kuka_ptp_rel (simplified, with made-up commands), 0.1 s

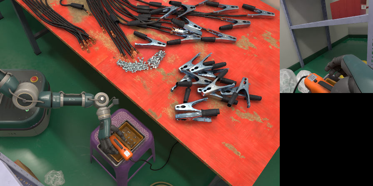R joints 42 19 -35 43 -35 -78 153, 687 -422 489, 63 -47 -63, -41 -88 24, 66, tips 15 7 125, 21 90 126, 4 88 125, -13 89 122, -28 95 107. Torso joints 399. Camera 723 -833 1620, 5 52 -85, 100 -2 4

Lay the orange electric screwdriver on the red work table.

PTP_REL {A1 0.38, A2 -0.53, A3 -0.15, A4 -1.76, A5 -0.34, A6 0.83, A7 0.87}
GRIP(61.4)
SET_middle({middle_x 0.0, middle_y -1.6, middle_z 0.0})
SET_ring({ring_x 0.0, ring_y -3.9, ring_z 0.0})
